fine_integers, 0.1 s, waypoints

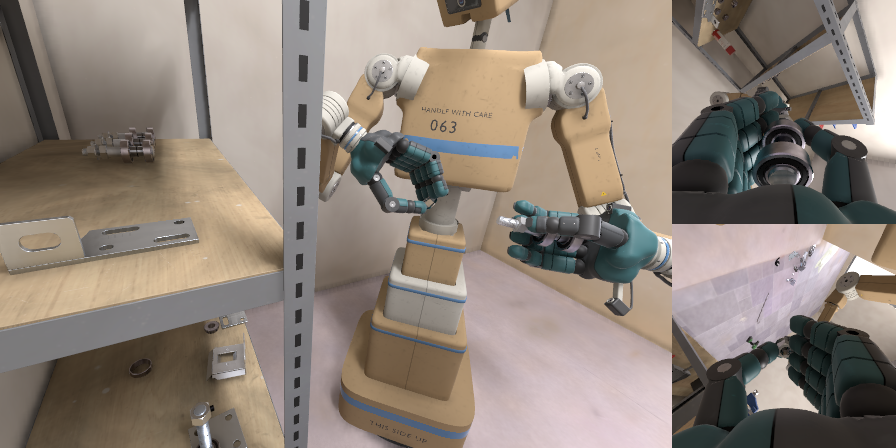R 377 -70 452, -7 83 -56, -58 42 70, 14, tips 0 -21 179, 43 18 183, 14 18 183, -14 18 183, -43 18 183. L 451 123 448, 11 -99 9, 81 14 57, 18, tips 0 26 178, 43 -18 184, 14 -18 184, -14 -18 184, -43 -18 184. Camera 1021 -76 648, -88 -25 -40, -30 95 7
37671,-7028,45161,-8424,24481,13398,1367,0,-2115,17915,4273,1831,18256,1424,1835,18257,-1424,1834,18257,-4273,1827,18254,45093,12264,44840,13115,7736,-6848,1770,0,2555,17758,4273,-1794,18383,1425,-1799,18385,-1424,-1797,18385,-4273,-1790,18382

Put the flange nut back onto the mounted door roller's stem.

40942,-2643,42839,-9469,20990,15270,0,0,-614,17400,4273,1217,17999,1424,924,17971,-1424,922,17971,-4273,1216,17998,45054,12431,44828,13147,7752,-6842,265,0,1561,17459,4273,-1103,18136,1424,-1256,18245,-1424,-1255,18244,-4273,-1098,18134
